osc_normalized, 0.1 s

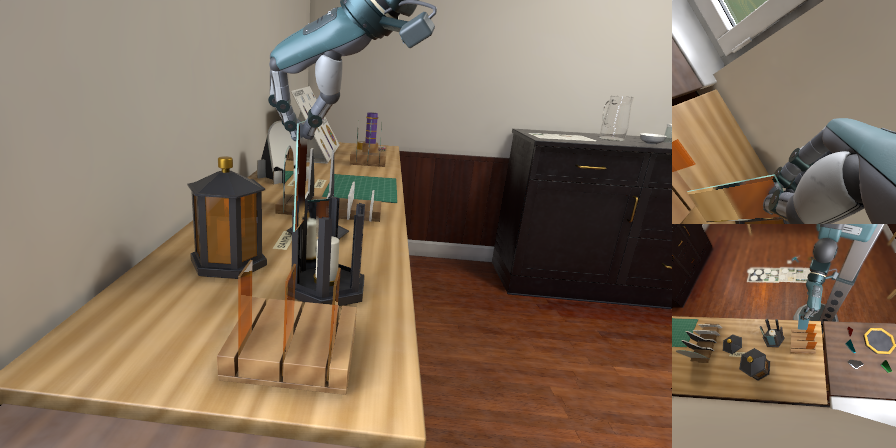R -2 591 1048, 26 22 -94, -47 88 7, 0, tips 16 40 123, 21 51 125, 4 51 125. Base. Camera -460 271 1123, 82 47 -33, 52 -86 5

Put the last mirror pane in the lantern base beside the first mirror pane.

[-0.002, 0.001, 0.002, -0.001, 0.002, 0.003, 1.00, 0.000, 0.000, 0.000, 0.000, 0.000, 0.000, 0.000, 0.000, 0.000, 0.124, 0.001, 0.042]
